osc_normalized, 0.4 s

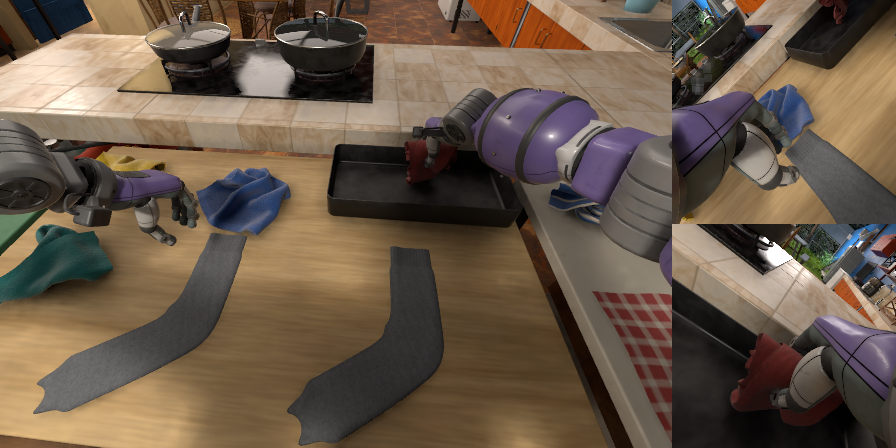R 756 -218 878, 16 -1 -99, 99 -7 16, 21, tips 15 28 124, 21 64 125, 4 63 125, -13 59 122. L 482 260 932, -1 0 -100, -92 39 1, 26, tips 15 -26 124, 21 -67 125, 4 -67 125, -13 -68 122. Base. Head 0 49. Camera 167 0 1304, 66 0 -75, 0 -100 0

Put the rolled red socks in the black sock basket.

[-0.076, 0.007, -0.096, 0.014, 0.118, 0.001, 0.58, 0.000, 0.000, 0.000, 0.000, 0.000, 0.000, 0.000, 0.000, 0.000, 0.000, 0.000, 0.000, 0.000, 0.000, 0.000, 0.000, 0.000, 0.000, 0.46, 0.000, 0.000, 0.000, 0.000, 0.000, 0.000, 0.000, 0.000, 0.000, 0.000, 0.000, 0.000, 0.000, 0.000, 0.000, 0.000, 0.000]
